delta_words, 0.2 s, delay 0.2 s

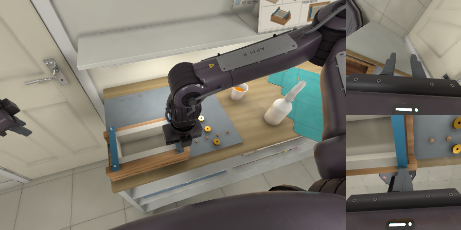R 28 531 258, 0 100 0, 96 0 28, 0. L -475 459 281, -4 99 16, -72 -14 68, 32. Base. Head -16 54. Camera 658, 0 81 59, 100 0 0

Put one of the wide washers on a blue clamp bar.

R right 4 down 3 near 4 ccw 1 open 5 L right 0 tipaway 0 B500500500
